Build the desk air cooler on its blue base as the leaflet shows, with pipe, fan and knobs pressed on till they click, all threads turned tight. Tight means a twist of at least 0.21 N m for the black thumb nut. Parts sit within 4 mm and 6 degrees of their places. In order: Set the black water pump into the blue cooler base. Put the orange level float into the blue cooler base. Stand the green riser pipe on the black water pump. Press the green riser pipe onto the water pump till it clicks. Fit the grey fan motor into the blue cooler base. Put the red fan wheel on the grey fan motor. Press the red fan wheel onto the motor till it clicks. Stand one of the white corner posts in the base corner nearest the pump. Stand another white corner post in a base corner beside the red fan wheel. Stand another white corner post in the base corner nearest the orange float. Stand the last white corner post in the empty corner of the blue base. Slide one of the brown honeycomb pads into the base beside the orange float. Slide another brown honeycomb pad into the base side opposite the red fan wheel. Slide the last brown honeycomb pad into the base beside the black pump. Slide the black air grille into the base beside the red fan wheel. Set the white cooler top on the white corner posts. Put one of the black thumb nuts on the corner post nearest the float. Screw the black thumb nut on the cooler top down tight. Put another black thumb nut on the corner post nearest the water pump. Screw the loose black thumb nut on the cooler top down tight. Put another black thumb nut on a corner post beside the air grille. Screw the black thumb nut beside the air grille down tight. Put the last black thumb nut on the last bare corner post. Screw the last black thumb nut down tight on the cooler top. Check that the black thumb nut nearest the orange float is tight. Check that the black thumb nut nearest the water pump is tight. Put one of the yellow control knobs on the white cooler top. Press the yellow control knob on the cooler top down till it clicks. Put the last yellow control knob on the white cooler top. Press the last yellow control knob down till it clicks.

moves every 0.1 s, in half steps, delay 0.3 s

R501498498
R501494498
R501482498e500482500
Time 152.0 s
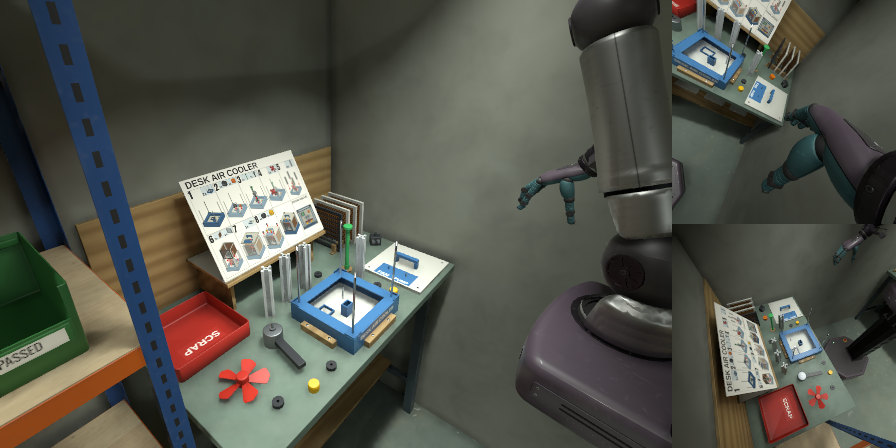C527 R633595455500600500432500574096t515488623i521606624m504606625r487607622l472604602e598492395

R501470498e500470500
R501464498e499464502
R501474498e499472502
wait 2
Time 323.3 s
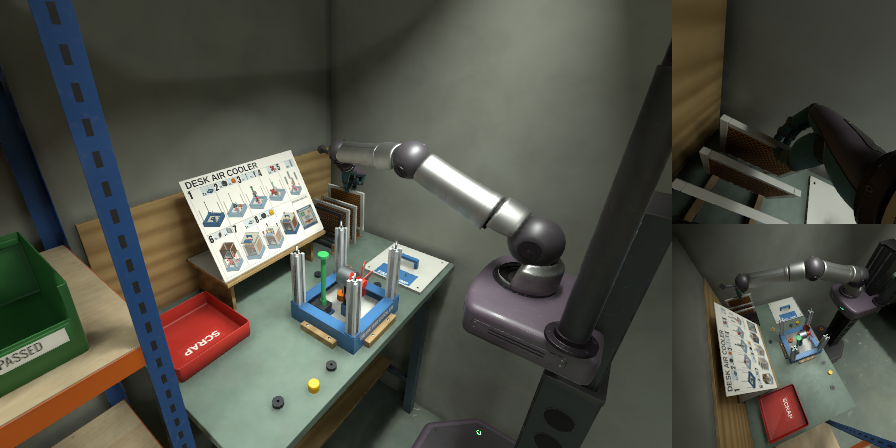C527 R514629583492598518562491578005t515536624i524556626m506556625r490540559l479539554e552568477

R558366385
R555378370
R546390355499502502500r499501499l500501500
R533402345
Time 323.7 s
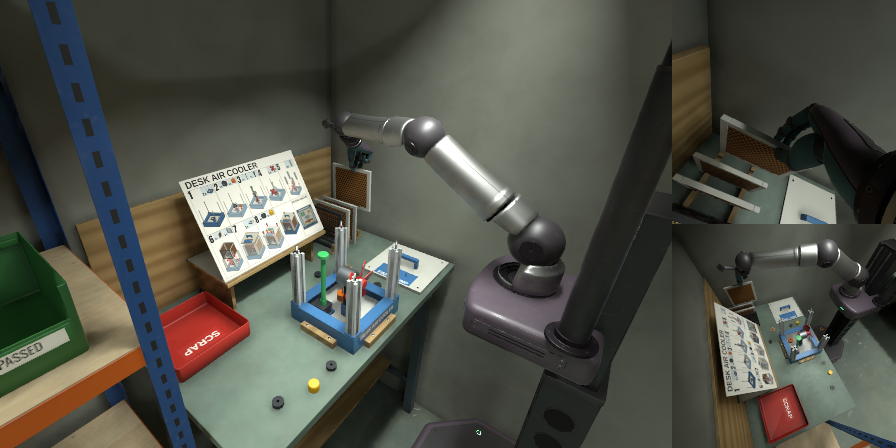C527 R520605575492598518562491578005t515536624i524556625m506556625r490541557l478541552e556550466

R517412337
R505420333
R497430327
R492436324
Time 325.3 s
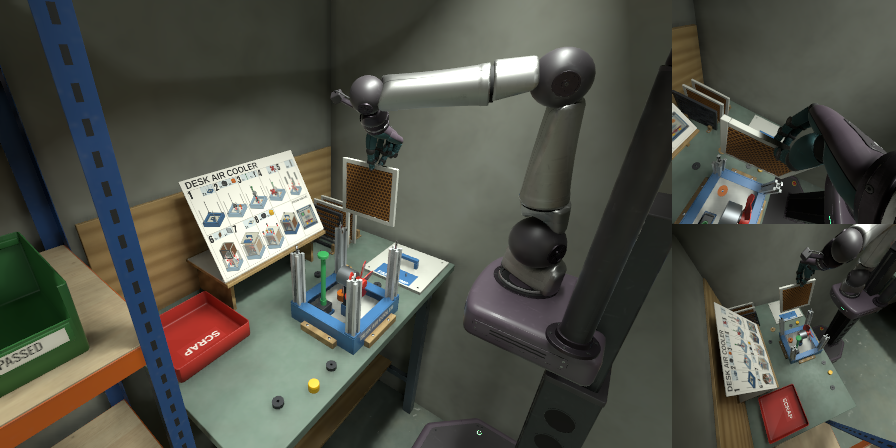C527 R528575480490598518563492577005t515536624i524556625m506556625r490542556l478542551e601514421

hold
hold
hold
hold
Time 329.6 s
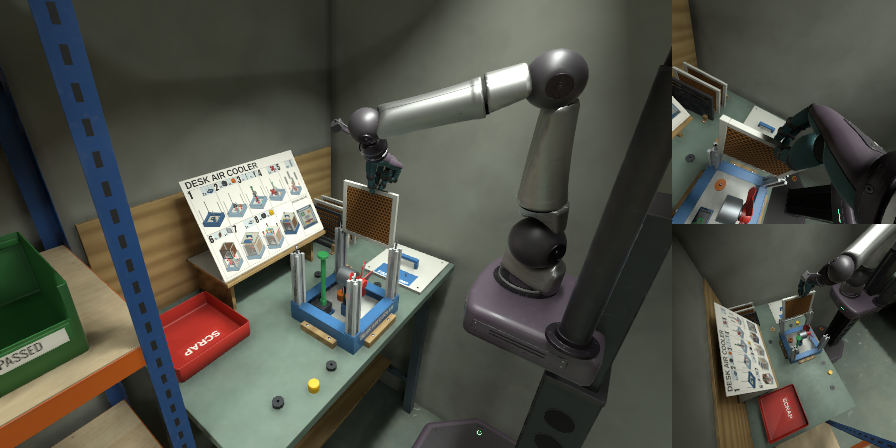C527 R528590477491598517564493576005t516536624i524556626m507556626r490543556l478542551e598515419

R504594500
R504596500
R504598500
R504596500
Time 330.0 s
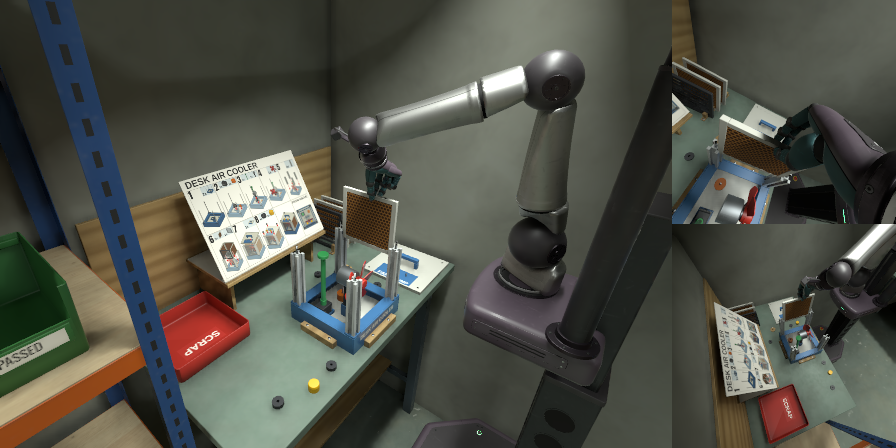C527 R528596477491598517564493576005t516536624i524556626m507556626r490543556l478542551e595516419

R504598500502500501500
R504596500
R504594500
R504574500
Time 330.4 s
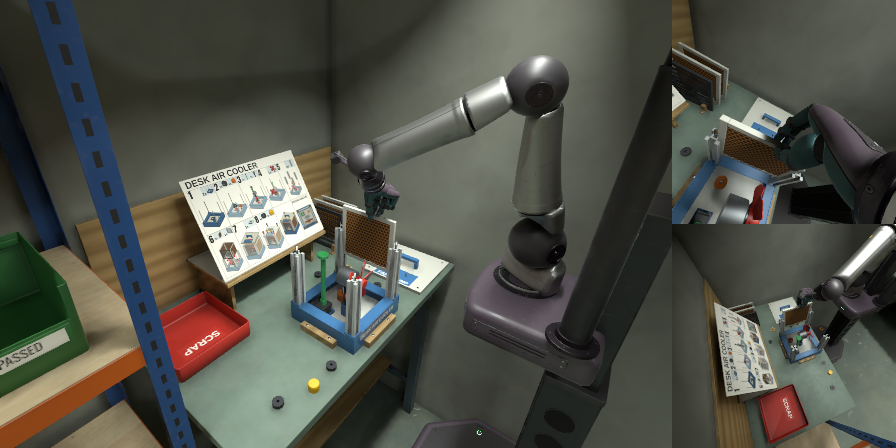C527 R528611477491598517564493576005t516536624i524556626m507556626r490543556l478542551e588518417

R504552500
R504532500
R503520499
R503512499
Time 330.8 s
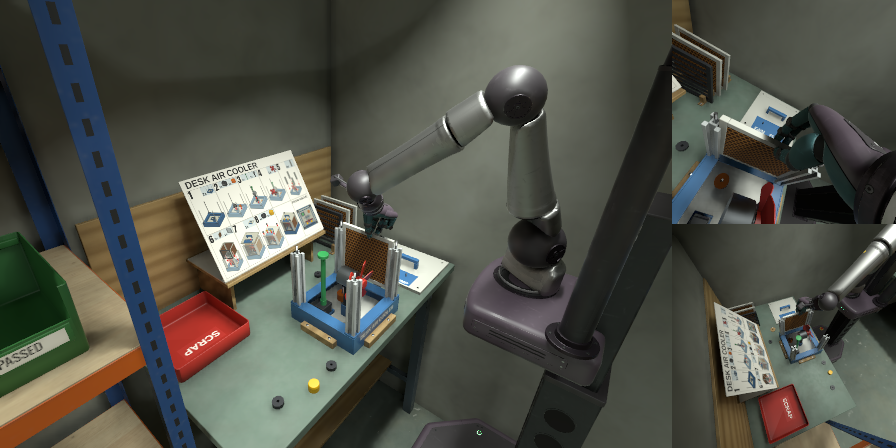C527 R528625477491598518564492576005t516536624i524556626m507556626r490543556l478542551e579522415

hold
hold
hold
Rt501508497i499495498m500496498
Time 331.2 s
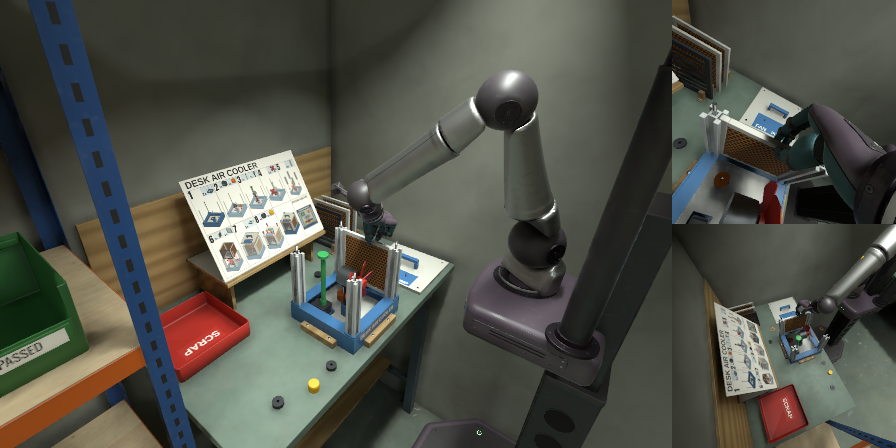C527 R528630477491598517564492576005t516536624i524556626m507556626r490543556l478542551e576523414

Rt499500500i500499500m500499500
Rt500498500i500502500m500502500
Rt500497500i500505500m500505500
Rt500492500i500510500m500511500r500499502l500499501
Ri500509500m500508500r500497503l501498505
Rt500496500i500505500r500498506l500499503
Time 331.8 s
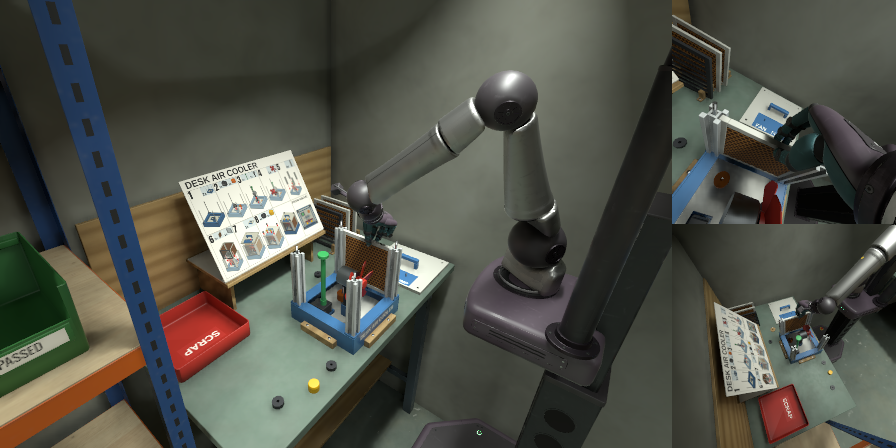C527 R528630477491598517564493576009t515534625i524557626m507558626r490543556l478542551e576524414

Rr500499504l501499505
R504482500t500501500m499499500l501499504
R504452500i499499500r500500502
R501420514r500500502l500499502
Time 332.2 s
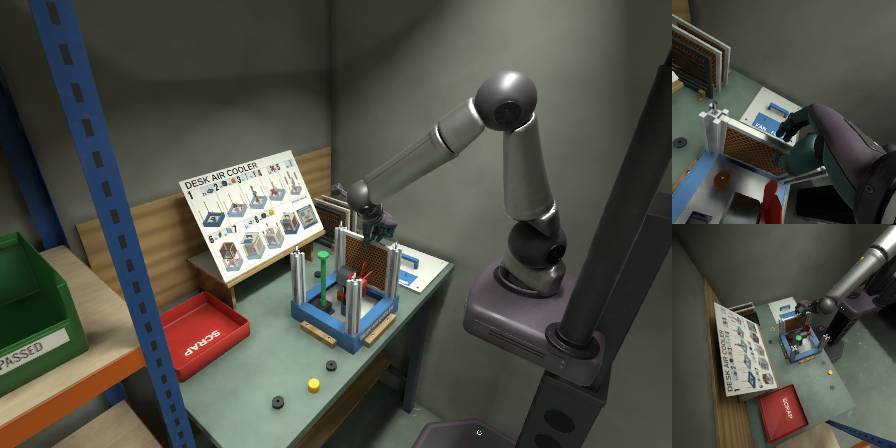C527 R528630477491598517564492576024t515527625i524566626m507566626r490540560l478540555e576524414

R493396538r500500502
R484396577r500500502l500500501
R475412618r500500502
R467436651r500500502
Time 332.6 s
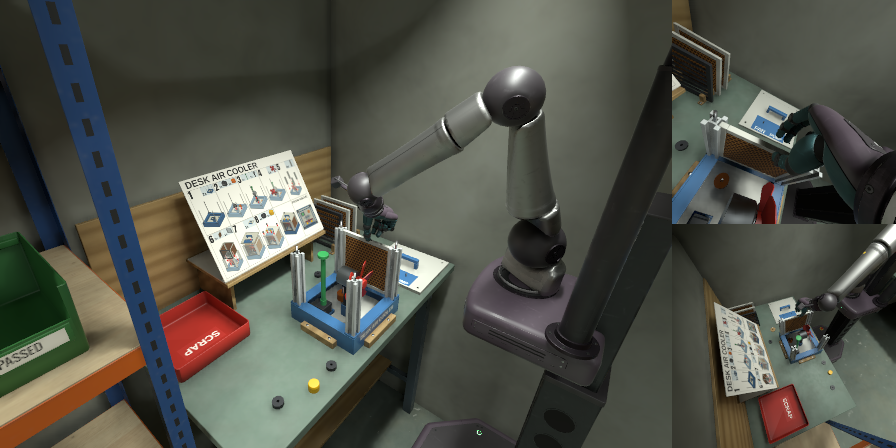C527 R528623478491598517564492576023t515528625i523565626m506565626r490540563l478539559e579522415

R463458669501498498500
R461474677
R460488682
R460500682
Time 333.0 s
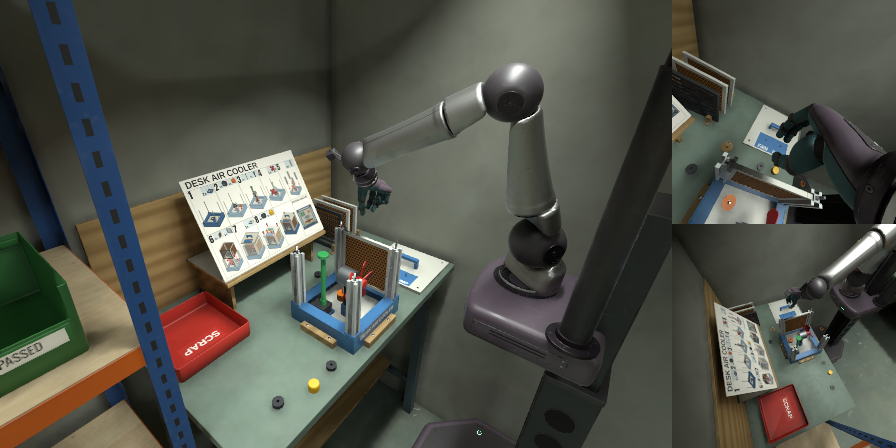C527 R524610495491598517565493576023t515528625i523565626m506565626r490540566l478539559e580521419

R462512683502498501500
R462522683
R461532680502496501500
R461542677
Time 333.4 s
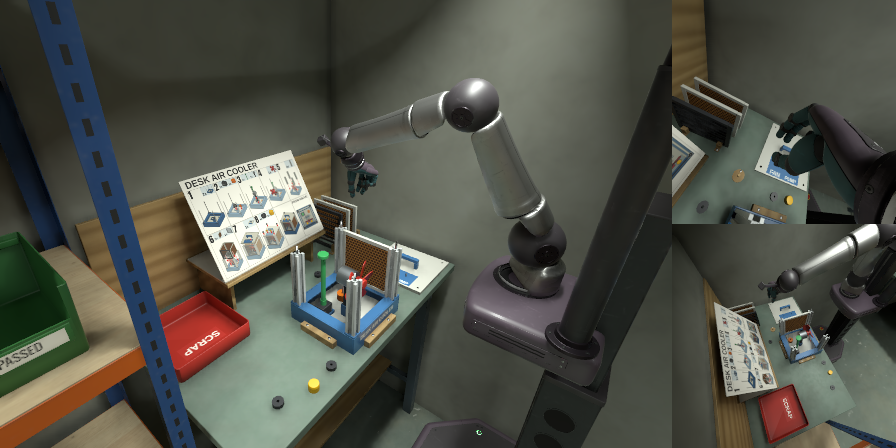C527 R517608521492598517564492577023t515528625i523565626m506565626r490540566l478539559e567528429

R462550676
R463562669
R464576660502498501500
R471588634
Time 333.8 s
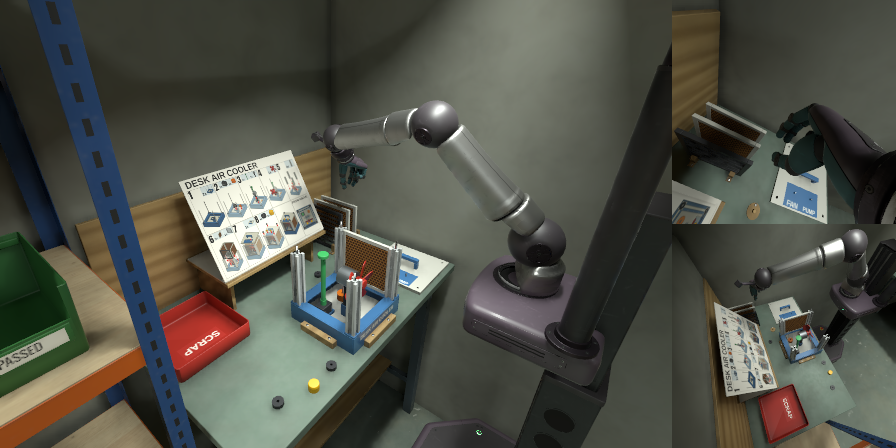C527 R511613549492598517563491577023t515528625i523565626m506565626r490540566l478539559e555540447

R479596597
R488586558
R495560527
hold
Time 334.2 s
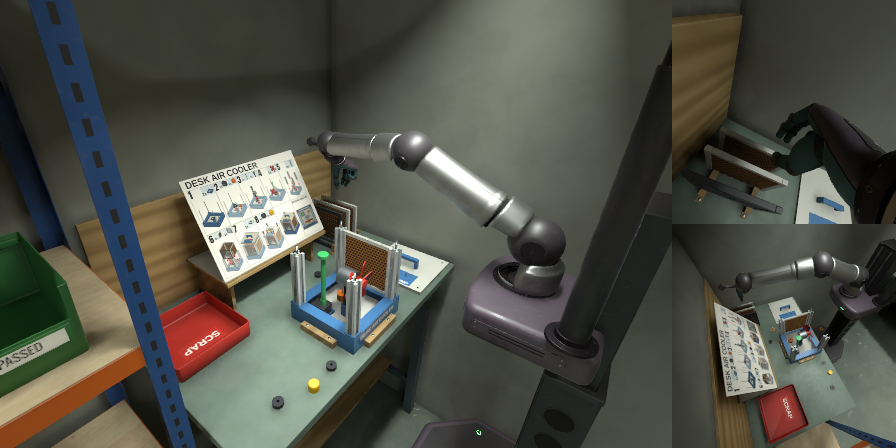C527 R505624572492598517562491578023t515528625i523565626m506565626r490540566l478539559e550561469

hold
hold
hold
hold
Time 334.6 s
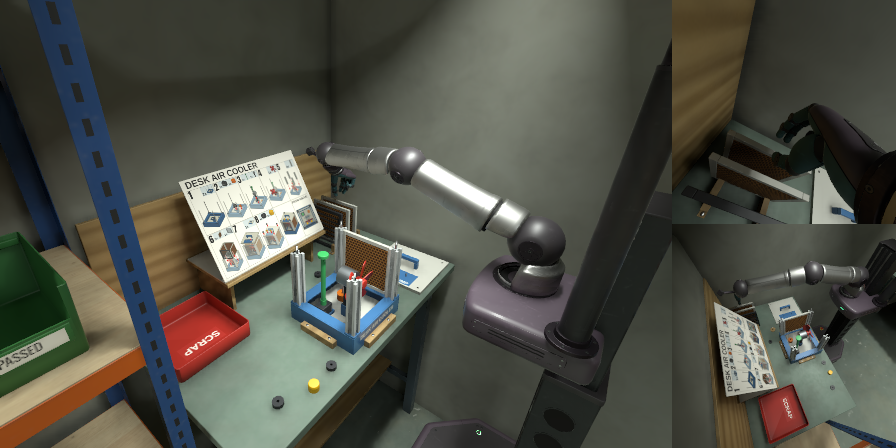C527 R504633578492598518562491578023t515528625i523565626m506565626r490540566l478539559e549573476

hold
hold
R503498495
hold
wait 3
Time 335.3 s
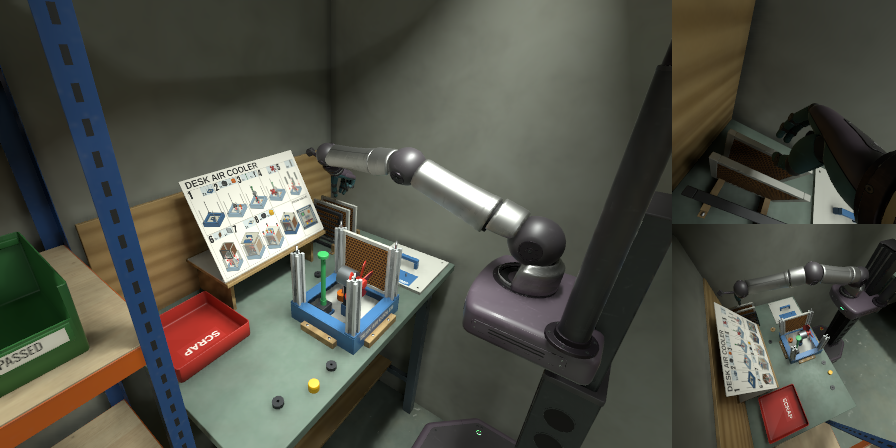C527 R504633577492598518562491578023t515528625i523565626m506565626r490540566l478539559e549574476

R501520498
R501540498500498500500
R501554498
R500550500
R503534499
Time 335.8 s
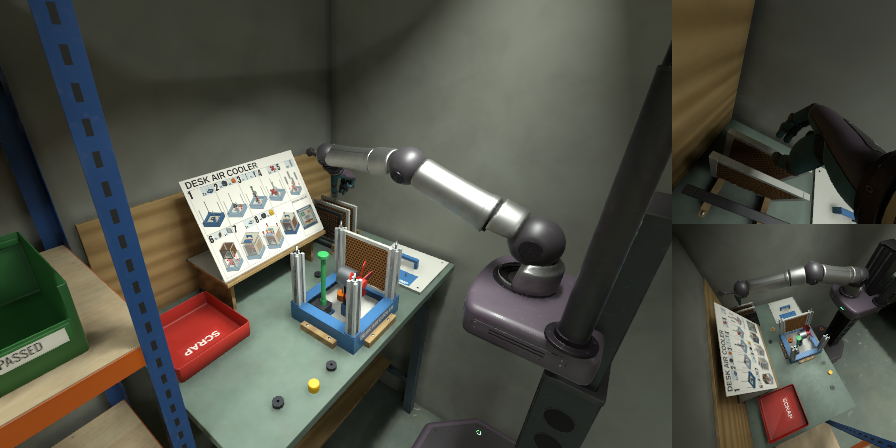C527 R504633577492598518562491578023t515528625i523565626m506565626r490540566l478539559e549573476

R503518499
hold
hold
hold
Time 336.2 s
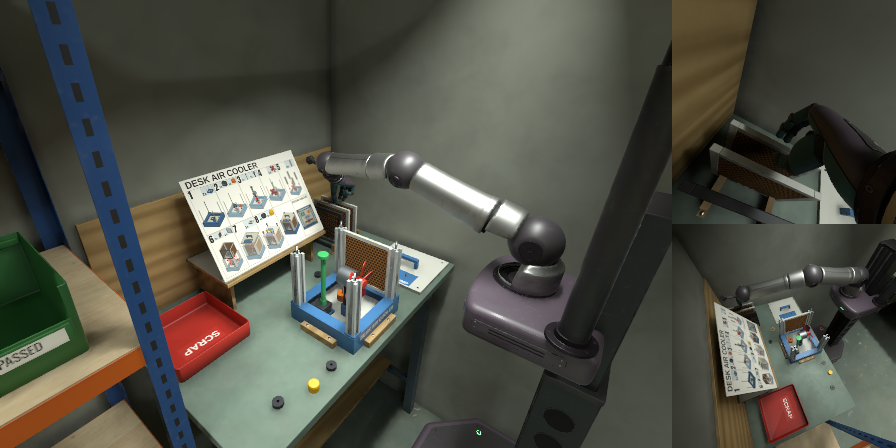C527 R504641577492598518561491578023t515528625i523565626m506565626r490540566l478539559e548576476

Rt500506500i500494500m500494500
hold
Rt500505500i500493500m500493500
Rt500505499i500493499m500493499
Rt500505499i500493499m500494499
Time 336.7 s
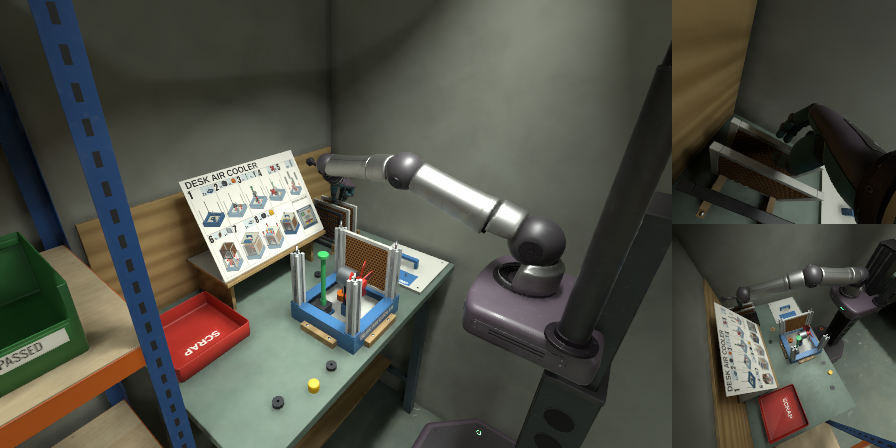C527 R504642577492598518561491578020t515529625i523564626m506564626r490540566l478539559e548577476

Rt499500500i500495500m500494500
Rt500505499i500498499m500498499
Rt501512496i499496498m500497497r500500497l501500498
R503496499t502517494i499495497m500495496
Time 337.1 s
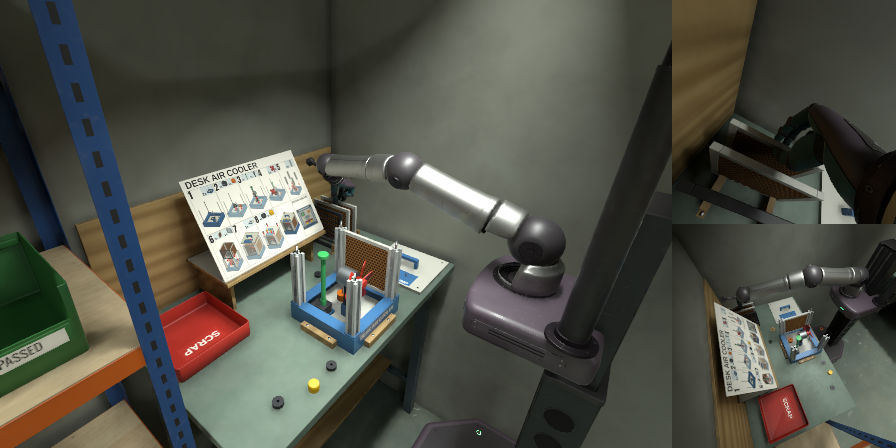C527 R504642577492598518561491578007t515534625i524556626m506556626r490540566l478539559e548577476

R503470499r500500497l501501497
R504436498i498492497m499492496r500500497
R505396496t501514496m499492497r500500497l501500498
R506364494500498500500r500500497l500500498
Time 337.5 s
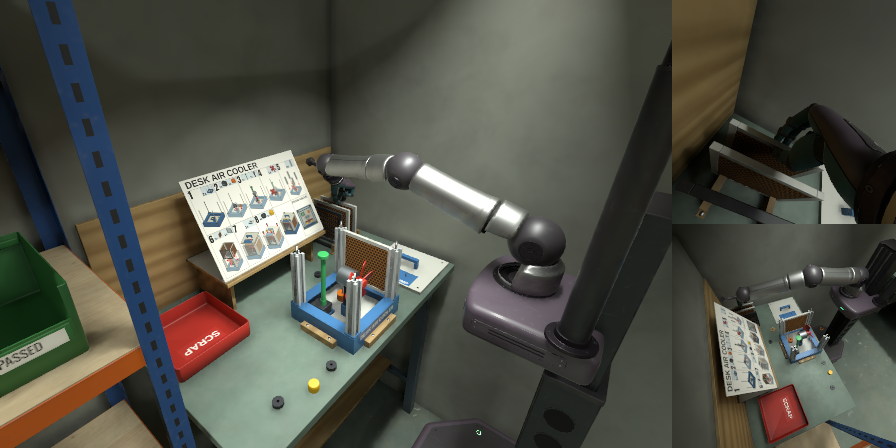C527 R504642577492598518561491578006t515535624i524556626m506556625r490540564l479539558e548577476

R513344487500494500500
R521334477500488500500r500501497l500500498
R530334462500480500500
R539340444500472500500r500501498l500501498
